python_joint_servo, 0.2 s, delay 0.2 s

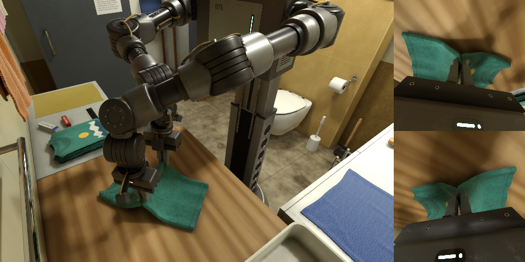R joints 83 -6 -102 77 -74 -9 145, 506 48 967, 9 5 -99, -47 88 0, 8. L joints 89 -1 -126 45 -63 30 -9, 632 116 967, -9 -5 -99, 47 -88 0, 8. Torso joints 874. Base. Camera 799 502 1513, -56 -56 -62, -71 70 0
right.servo_j([1.445, -0.109, -1.787, 1.343, -1.287, -0.164, 2.536])
right.gripper.move(0.008)
left.servo_j([1.553, -0.026, -2.207, 0.793, -1.099, 0.518, -0.161])
left.gripper.move(0.008)
torso.move(0.874)
base.move(0.000, 0.000, 0.000)

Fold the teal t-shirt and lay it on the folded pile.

right.servo_j([1.533, -0.100, -1.805, 1.404, -1.284, -0.088, 2.593])
right.gripper.move(0.007)
left.servo_j([1.613, -0.016, -2.183, 0.837, -1.140, 0.533, -0.152])
left.gripper.move(0.007)
torso.move(0.875)
